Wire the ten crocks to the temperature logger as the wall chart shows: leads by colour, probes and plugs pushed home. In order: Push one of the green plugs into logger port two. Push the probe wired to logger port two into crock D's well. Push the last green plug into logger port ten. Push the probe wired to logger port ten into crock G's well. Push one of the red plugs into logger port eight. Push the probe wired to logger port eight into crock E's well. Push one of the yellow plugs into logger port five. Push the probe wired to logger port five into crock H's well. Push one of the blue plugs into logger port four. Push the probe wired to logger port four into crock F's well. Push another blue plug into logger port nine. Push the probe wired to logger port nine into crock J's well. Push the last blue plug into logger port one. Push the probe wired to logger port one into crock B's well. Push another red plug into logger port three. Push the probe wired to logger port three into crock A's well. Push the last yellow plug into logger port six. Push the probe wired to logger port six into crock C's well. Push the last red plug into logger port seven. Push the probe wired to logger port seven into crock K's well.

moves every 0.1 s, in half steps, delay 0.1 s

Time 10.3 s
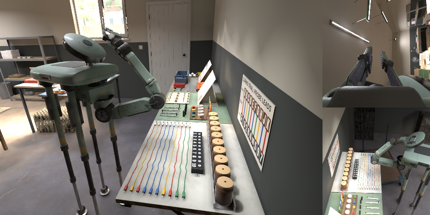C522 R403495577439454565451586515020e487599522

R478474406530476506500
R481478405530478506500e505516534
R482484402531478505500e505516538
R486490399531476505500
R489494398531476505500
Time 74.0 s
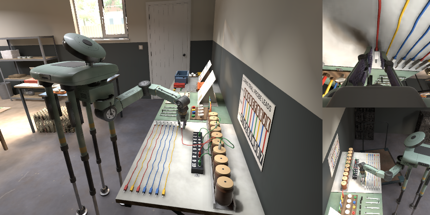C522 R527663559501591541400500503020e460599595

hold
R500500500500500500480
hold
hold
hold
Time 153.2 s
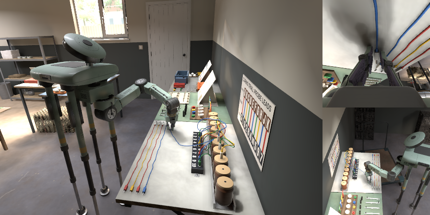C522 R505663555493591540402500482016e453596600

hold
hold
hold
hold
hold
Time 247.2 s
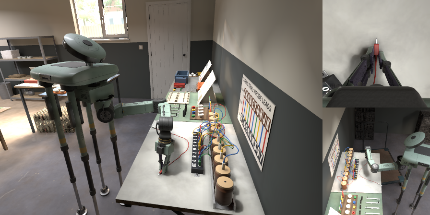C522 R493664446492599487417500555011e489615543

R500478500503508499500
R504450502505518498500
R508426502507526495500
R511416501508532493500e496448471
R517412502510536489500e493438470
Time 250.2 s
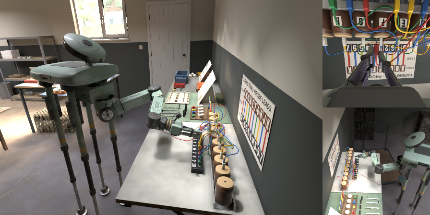C522 R541629470596526492509500600011e481599564

R505582512499502484500
R502562505499500493500
R499530502
R500508500500500500500
hold
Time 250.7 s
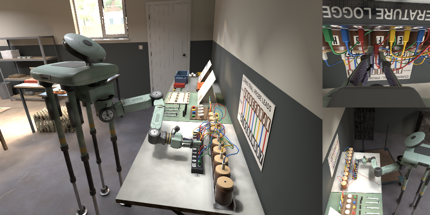C522 R541645472598516491509500600011e483610565

hold
R502516501498500499500
R501530503496500500500
R502530501
R502520501
R500518500501500503500
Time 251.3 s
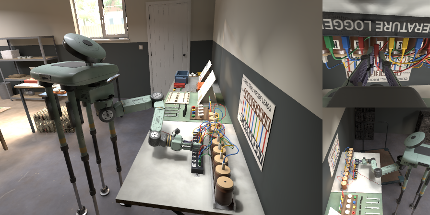C522 R542650473598516490509502600011e483614565

R500526500
R502536501501500507500
R503542499502500510500
R503534499
hold
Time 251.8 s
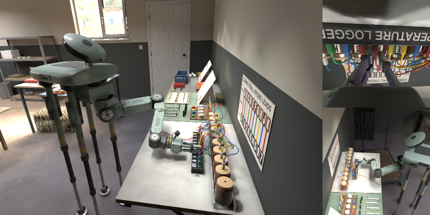C522 R542653473598516490509502600011e484616565

R500512500503500504500
R500502500502500501500
R500500500
hold
hold
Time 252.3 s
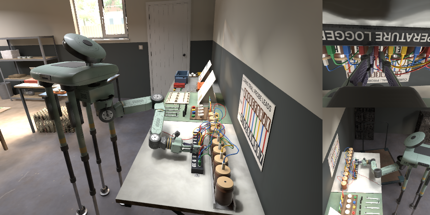C522 R542653473598515490509502600011e484616564

R500502500499500497500
R497506501498500495500
R499512502498500495500
R500516500500500496500e507504490
R500522500
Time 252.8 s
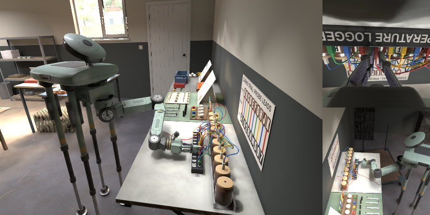C522 R542654473599511490510503599011e484617564

R502524501
hold
R503514499501500507500
R502506501503500504500
R500498500502500501500
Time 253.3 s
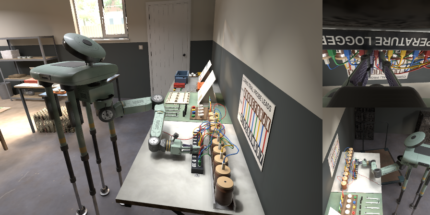C522 R541655473599509490510503599011e484617563

R500496500500500500500
hold
hold
R500496500499500497510
R500496500499500497509
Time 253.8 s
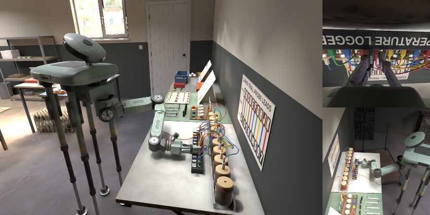C522 R542655473599510490510502599011e484617563

hold
hold
R488500501
R469498504
R447494507
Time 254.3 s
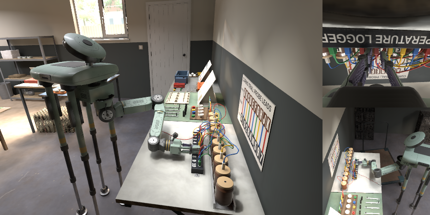C522 R540654473599508490510502599020e484617563

R429492507
R436482511503494508500
R461470519506488519500
R486462529505484525500
R491458540503480530500
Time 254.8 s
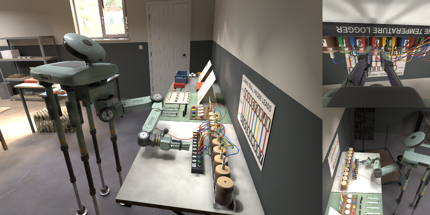C522 R526649477598518495505500600020e483615565

R491456554502478532500
R488458563499478533500e482478536
R488464572496476530500e475448537
R485466582496476530500e461416543
R482472585495476529500e451412549
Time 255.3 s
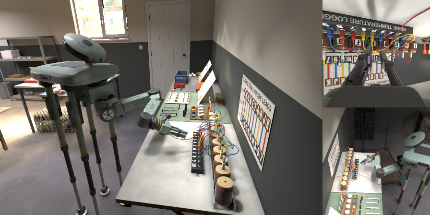C522 R523638493588545514484500599020e479608573

R478476592493474528500e440418553
R474482597493472528500e437442558
R470486599491470527500e443478561
R468490603489470526500e442496562
R465498601490470524500e431482562
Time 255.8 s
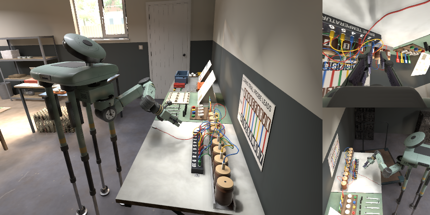C522 R515632518569567529461501592020e463591589

R459502605491468522500e425482561
R454506600490468520500e427496557
R452512599488468519500e412486554
R450516596487466516500e411490547
R447518592488464514500e422510544
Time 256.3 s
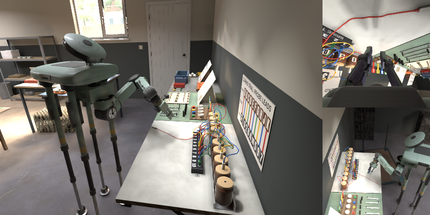C522 R503634545545581537436500577020e442588604

R447522588489464512500e426518541
R447524579490464511500e419492528
R447526570489464508500e420488520
R447528561492464507500e435500519
R451530549492464507500e450510515
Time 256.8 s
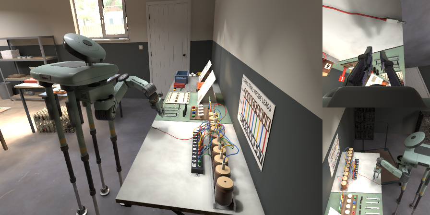C522 R488640566525589539415501552020e420589614

R455530540493462505500
R461528528495462502500
R467524517497466501500
R479518507499474502500
R488510501499482502500
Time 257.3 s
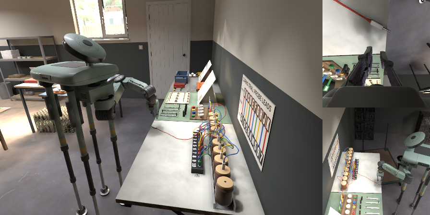C522 R477648574509591540402500522020e410591617

hold
hold
hold
R501496498500492500500
R502492496500480500500
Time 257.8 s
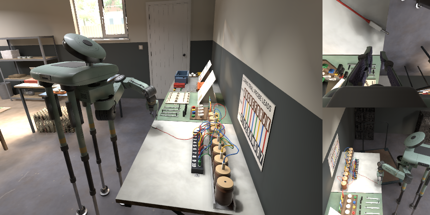C522 R476648574506592540401500515020e411591616

R503490490500472500500e527476487
R503490486500466500500
R504492479500462500500
R504494475500462500500e548496484
R505496473502462501500e550500485
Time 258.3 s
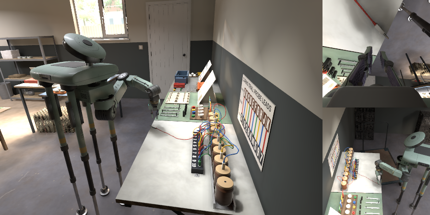C522 R477646571494591540401500485020e419586613

R505500473500462500500e541494485
R504502475500464500500e533488483
R503506477500464500500e528490485
R504508479500462500500e530504488
R504510484500464500500e524514496
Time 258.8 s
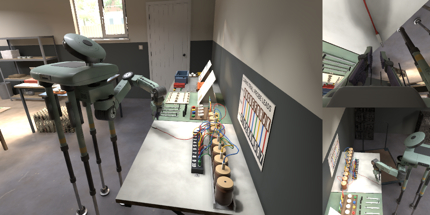C522 R478646564480591536412500452020e429585609

R503510490498470499500
R500510496500478500500
R500506500500488500500
hold
hold
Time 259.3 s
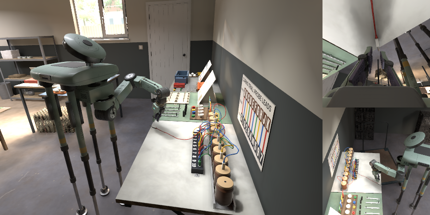C522 R479649562473591531424500435020e433587608

hold
R500504500500496500500
R500510500500488500500
R500520500500482500500
R499530502500480500500
R499538502500484500500
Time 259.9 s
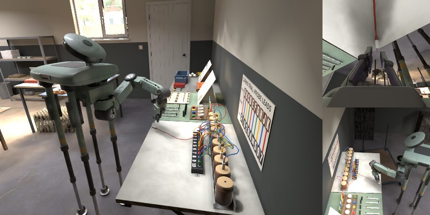C522 R479651562471591529429500429020e434588609

R500542500500490500500
R500540500
R500536500e505512503
R500524500
R500514500
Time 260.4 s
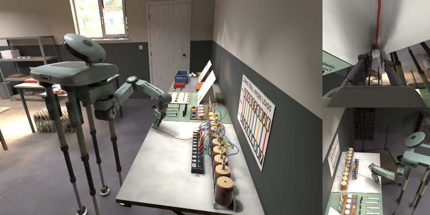C522 R479661562468591526436500424020e435593610

R500506500
hold
R500502500500500500480
hold
hold
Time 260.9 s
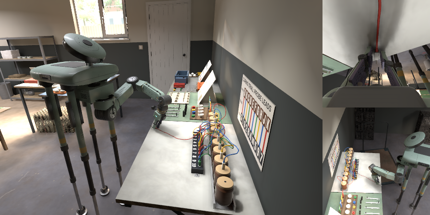C522 R479663562469591527436500424019e436593610

hold
R500500500
hold
hold
hold
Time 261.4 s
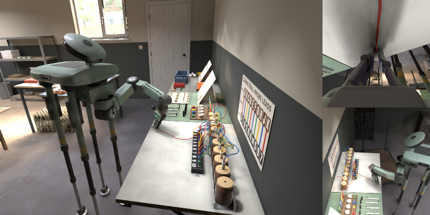C522 R479663562469591527435500424011e436593610

R512476490495496493500
R524450479488492485500
R539430466484490478500
R552422459481488475500e494478495
R561420450479486474500e503476490
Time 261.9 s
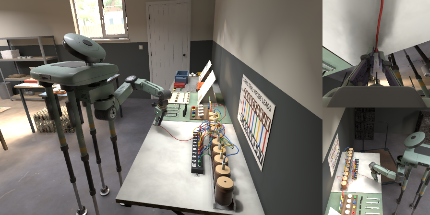C522 R484654558477596518439501421011e434591610

R565424447481486475500e511480488
R567428442483488476500e522482482
R570432437484490474500e527482478
R569434434484490474500e530480475
R567438433486488475500e541500476
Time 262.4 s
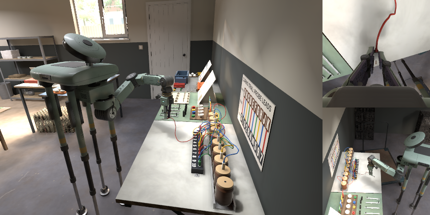C522 R501633543499600501449500414011e438585605

R569442430486488475500e552510472
R568448427487490473500
R568450422488490474500e552504463
R565452419488490474500e559512458
R565456416488490474500e555504454
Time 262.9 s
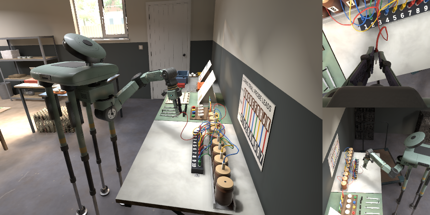C522 R522616522525596489459500409011e455586594

R561460414490490475500e555506449
R557462410490490475500e554504442
R557466405490490475500e554508438
R554470406492490476500e551506434
R549472402492490476500e547498429
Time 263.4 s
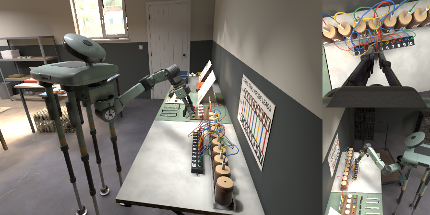C522 R536607501544589485467500406011e467586582

R545476402492492476500e543502428
R542478398492492476500e542510421
R538484394494490477500
R535486390495490475500
R529488394495492475500e531514412
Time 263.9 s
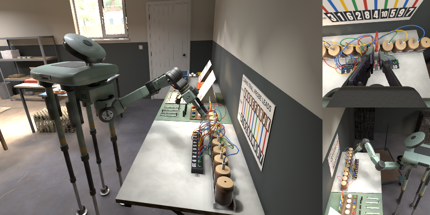C522 R549600473562577484475500403011e479587560

R524494391496492478500e528520404
R520504389496492480500e517508403
R515504385496492478500e507498401
R511508389497494479500
R507514389497494479500
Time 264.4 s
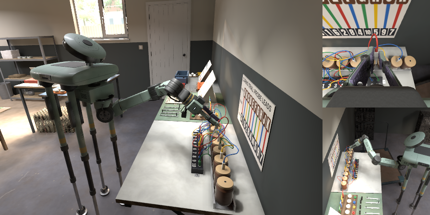C522 R556599441578561487484500401011e484588529

R500524388496494480500
R495530390498494481500e486516399
R490538394497494483500e481520399
R488548400497494483500e479530404
R485568410498496486500e480540416
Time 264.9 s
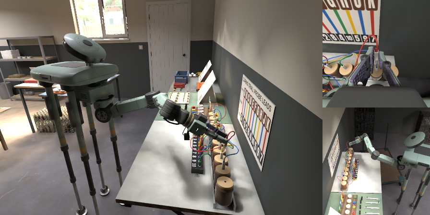C522 R556605414587549491489500401011e482592506

R483576427501498489500
R488574453502498492500
R493560479500500496500
R498534495
hold
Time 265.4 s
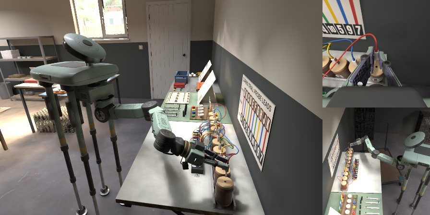C522 R553622398591541493492500400011e478602490

hold
R500500500
R500502500
R500510500498500499500
R500518500497500496500
R500524500
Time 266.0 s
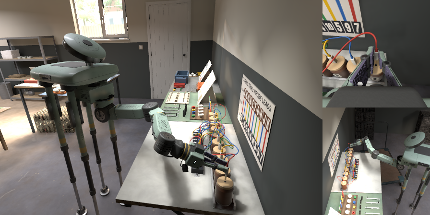C522 R553624398591541492492500400011e479604491

R500524500e502506501
R502528501e502506496
R502532501501500503500
R502534501500500504500
R504534500501500507500
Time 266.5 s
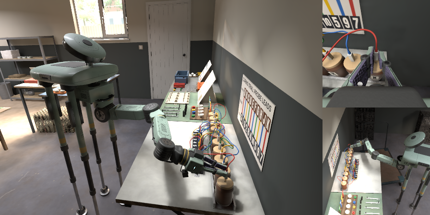C522 R553630398592539492492499400011e479606491

R503532499
R502534496
R502524496
R503518499
R501510498499500502500
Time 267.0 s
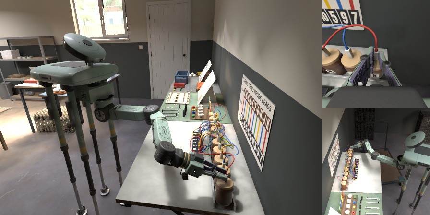C522 R553634398591541493492499400011e480608491

R500502500500500500500
R500500500500500500500
hold
hold
R500500500500500500510
R500500500500500500509
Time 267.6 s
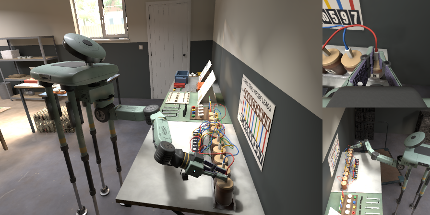C522 R553634398591540493492499400011e480608491

hold
hold
R488496501
R471486504
R451476504e502478510
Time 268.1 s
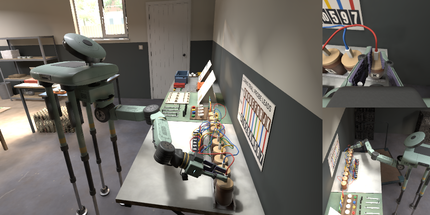C522 R552634398591540493492499400020e480608491

R435468505e500470513
R428464513502500501520e502470514
R428462527503498504500e504468524
R433462545503498508500e508470533
R439462563501496512500e512468548
